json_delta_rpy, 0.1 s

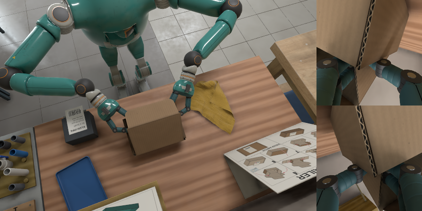R 644 -102 901, 80 46 -39, -35 88 33, 0, tips 0 -6 143, 12 9 148, -12 9 146. L 653 96 900, 73 -56 -41, 45 83 -33, 0, tips 0 6 143, 12 -9 147, -12 -8 147. Base. Camera 854 -64 1646, -33 13 -93, 34 94 1

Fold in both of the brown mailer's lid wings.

{"right": {"position": {"x": -1.6, "y": -0.7, "z": -4.0}, "rotation": {"roll": -0.3, "pitch": -1.9, "yaw": 0.8}}, "left": {"position": {"x": -1.7, "y": 1.0, "z": -3.4}, "rotation": {"roll": -0.1, "pitch": -1.9, "yaw": -1.1}}}
